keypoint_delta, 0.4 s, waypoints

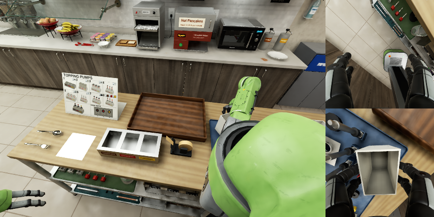R 419 661 570, -1 100 1, -36 -1 93, 74, tips 18 -46 147, 18 44 146, -18 44 146, -18 -46 146. L -512 611 93, 0 100 0, 82 0 57, 126, tips 18 74 147, 18 -74 147, -18 -74 147, -18 74 147. Base. Head -35 45. Camera 800, 0 71 71, 100 0 0

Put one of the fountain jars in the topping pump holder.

R497402501497500513508502485t500519498i500467493m500467494r500537492 L500500499500499501500500501 B500500500 E501500
